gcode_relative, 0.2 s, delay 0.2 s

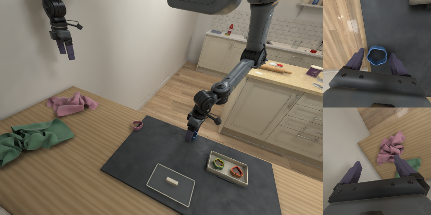R 465 -455 262, 0 0 -100, 0 100 0, 94. L 220 248 27, 0 0 -100, 100 5 0, 73. Base. Camera 760 420 570, -65 -47 -60, -65 75 12

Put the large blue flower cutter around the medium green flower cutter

T2 G91 G1 X0.0 Y0.0 Z0.0 A0.0 B0.0 C0.0 S34.4
